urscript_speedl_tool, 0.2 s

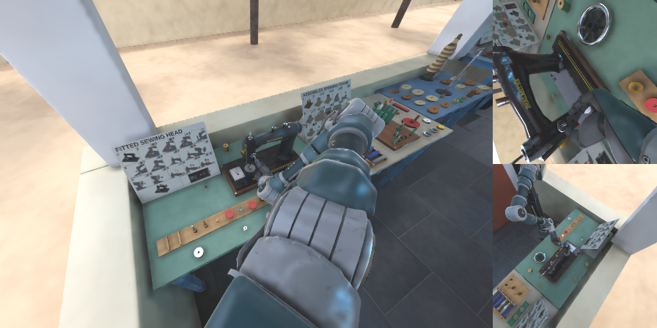R 56 612 513, -44 0 90, 45 86 22, 22, tips 14 28 124, 24 65 125, 6 65 125, -10 42 59, -22 40 54. Base. Head -57 50. Camera 797, 0 77 64, 100 0 0

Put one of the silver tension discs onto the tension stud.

speedl(in_tool([-0.001, 0.003, 0.018, -0.03, 0.04, 0.00]), a=5)
rq_move(237)
set_thumb([0.000, 0.000, 0.000])
set_index([0.000, 0.000, 0.000])
set_middle([0.000, 0.000, 0.000])
set_ring([0.000, 0.000, 0.000])
set_little([0.000, 0.000, 0.000])
set_base([0.000, 0.000, 0.00])
set_head([0.00, 0.00])
